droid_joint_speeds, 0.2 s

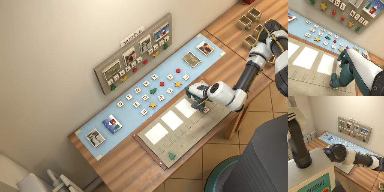R joints -46 51 139 -2 -91 121, 224 -408 60, 12 6 -99, 19 -98 -3, 29, tips 16 16 107, 16 78 107, 6 43 74, -10 40 66, -22 39 60. Torso joints 370. Base. Camera 547 135 1298, -10 -47 -88, -93 35 -8

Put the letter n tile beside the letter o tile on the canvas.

[0.52, 0.17, -0.48, 0.32, 0.00, 0.62, 0.70, 0.000, 0.000, 0.000, 0.000, 0.000, 0.000, 0.000, 0.000, 0.000, 0.000, 0.000, 0.000, 0.000, 0.000, 0.000, 0.000, 0.000, 0.000, 0.00]
